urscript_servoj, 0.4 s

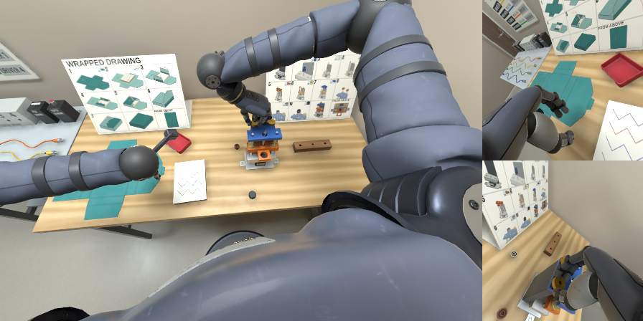R joints 101 30 -112 104 -86 111 -2, 459 -207 211, 0 -3 -100, -27 -96 3, 16, tips 14 30 125, 25 60 126, 6 61 125, -10 42 56, -22 42 51. L joints 82 37 -107 127 43 -101 130, 440 160 132, 0 0 -100, -80 -60 0, 30, tips 15 -24 124, 24 -70 125, 6 -69 125, -10 -40 67, -21 -39 60. Torso joints 748. Base. Head -21 61. Camera 112 -23 641, 46 -18 -87, -36 -93 0
servoj([1.7627, 0.5164, -1.9531, 1.8199, -1.5068, 1.9302, -0.0419]) # right
rq_move(212) # right
set_thumb([0.014, 0.030, 0.125]) # right
set_index([0.025, 0.060, 0.126]) # right
set_middle([0.006, 0.061, 0.125]) # right
set_ring([-0.010, 0.042, 0.056]) # right
set_little([-0.022, 0.042, 0.051]) # right
servoj([1.4321, 0.6540, -1.8656, 2.2102, 0.7524, -1.7548, 2.2682]) # left
rq_move(174) # left
set_thumb([0.015, -0.024, 0.124]) # left
set_index([0.024, -0.070, 0.125]) # left
set_middle([0.006, -0.069, 0.125]) # left
set_ring([-0.010, -0.040, 0.067]) # left
set_little([-0.021, -0.039, 0.060]) # left
set_torso([0.748])
set_base([0.000, 0.000, 0.0000])
set_head([-0.3715, 1.0580])

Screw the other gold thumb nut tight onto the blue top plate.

servoj([1.6935, 0.5505, -1.8974, 1.5287, -1.1149, 1.9055, 0.5372]) # right
rq_move(253) # right
set_thumb([0.019, 0.053, 0.117]) # right
set_index([0.022, 0.048, 0.122]) # right
set_middle([0.006, 0.052, 0.121]) # right
set_ring([-0.010, 0.043, 0.056]) # right
set_little([-0.021, 0.042, 0.051]) # right
servoj([1.4299, 0.6521, -1.8675, 2.2092, 0.7498, -1.7546, 2.2704]) # left
set_middle([0.005, -0.069, 0.125]) # left
set_torso([0.749])
set_base([0.000, 0.000, 0.0001])
set_head([-0.3703, 1.0574])
